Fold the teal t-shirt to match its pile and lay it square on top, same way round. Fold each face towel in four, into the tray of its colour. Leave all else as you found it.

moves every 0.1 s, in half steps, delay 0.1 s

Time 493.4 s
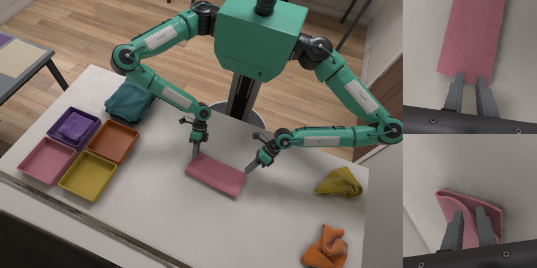C560 R502754369490575435531564570018e432663426 L558748347441571461531564570017e681686368

R506488523 L511484514
R505484525 L514482515
R507480527 L516478517
R506480529 L518478518
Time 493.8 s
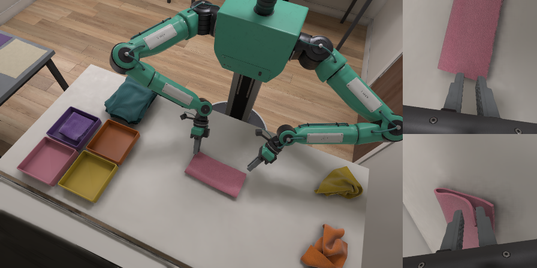C560 R503751373490575435531564570018e431662427 L561744350442571461531564570017e684684370

R505480531 L518478518
R506480529e497488503 L518478516
R507480527502498501500e499484502 L516476517500500500503
R505484512507486504500 L515478513504500495500
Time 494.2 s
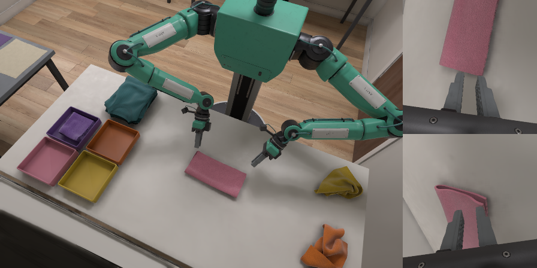C560 R504747379490575435531564570018e430660428 L565740353441571461531564570020e689682373

R502486494510476507503e490468512 L514480508507502492500
R500490487514470508500e486482519 L515484506507502490500
R498490487517470507505e485484521 L515482506507500490500
R498490487517470507500 L512480508509500490500
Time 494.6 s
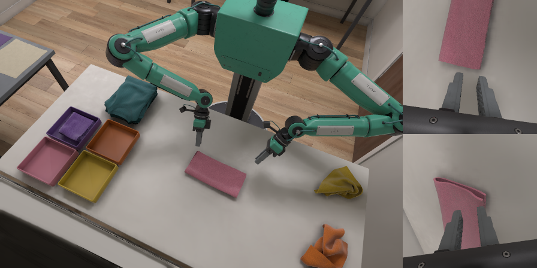C560 R505745378497580441515559579023e428655432 L568736355446576465535559573020e690677373

R500490487514470508500 L513480506509502490503
R500490487514468508500e506462502 L515482506509502490500
R500490487516468509503e501476504 L517482507510502488503
R499490489516470509500 L514482508510502488500
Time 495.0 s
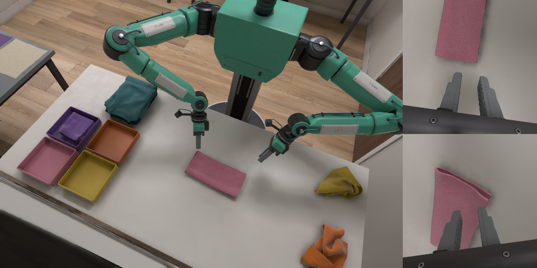C560 R505743375504587450492550586026e428647432 L572732356451582470539551576025e690674373

R497488489514470508500 L515480506509502490500
R499488489515468506500e514466494 L515482506509500490500
R499488489515470506503e507482498 L515482506509500490503
R497490489514470508500e513486491 L512482508510502488500
